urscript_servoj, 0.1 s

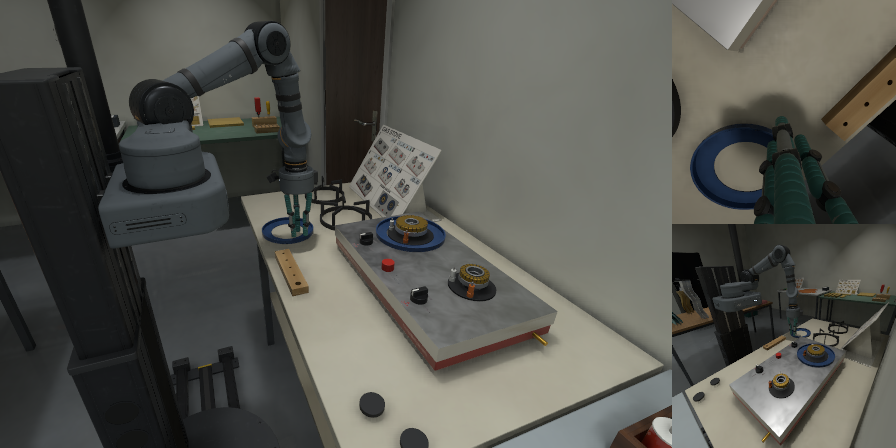R joints -88 70 58 114 -5 9 25, 379 256 55, 0 -1 -100, -12 -99 0, 26. Torso joints 877. Base. Camera 109 -728 588, 33 83 -45, 93 -37 1
servoj([-1.5389, 1.2299, 1.0151, 1.9883, -0.0800, 0.1585, 0.4292])
rq_move(204)
set_torso([0.877])
set_base([0.000, 0.000, 0.0000])

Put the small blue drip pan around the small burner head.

servoj([-1.5845, 1.2217, 1.0512, 1.9867, -0.0649, 0.1167, 0.4886])
set_base([0.000, 0.000, -0.0004])
